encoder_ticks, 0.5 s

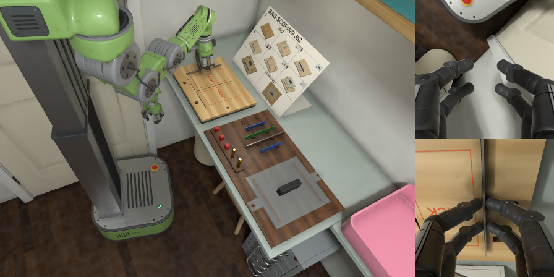R joints -54 29 42 22 31 -111 -15, 433 249 925, 8 -2 -100, -25 97 -4, 3, tips 19 -10 146, 18 10 146, -18 10 146, -18 -9 146. L joints 6 -35 11 78 153 64 130, 169 242 600, -2 13 -99, -84 53 9, 29, tips 18 23 147, 18 -22 147, -18 -22 147, -18 23 147. Torso joints 779. Base. Camera 166 -769 1817, 18 55 -81, 98 -20 8
1438,2382,2521,2296,2405,788,1872,3,19,-10,146,18,10,146,-18,10,146,-18,-9,146,2113,1647,2178,2930,3790,2773,3526,29,18,23,147,18,-22,147,-18,-22,147,-18,23,147,779,0,0,2048

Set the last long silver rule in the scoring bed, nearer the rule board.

1458,2248,2688,2360,2426,702,1888,12,19,-14,146,18,14,146,-18,14,146,-18,-14,147,2110,1647,2178,2931,3789,2774,3529,29,18,23,146,18,-23,146,-18,-23,146,-18,23,146,779,0,0,2048
